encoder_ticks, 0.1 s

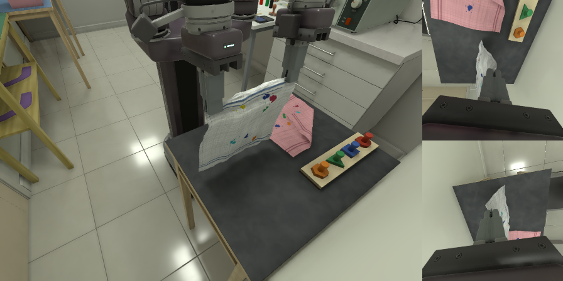R joints 6 23 13 86 0 49 -96, 527 -241 1039, 16 -2 -99, -99 0 -16, 3. L joints -26 23 23 71 0 49 -65, 522 -35 1036, 21 -11 -97, 98 1 21, 3. Torso joints 693. Base. Camera 762 -395 1256, -56 37 -74, 53 85 2
2118,2308,2193,3024,2044,2607,954,3,1754,2312,2314,2850,2051,2607,1312,3,693,0,0,2048

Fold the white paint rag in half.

2123,2311,2218,3056,2044,2600,950,0,1738,2314,2337,2880,2049,2605,1330,0,693,0,0,2048
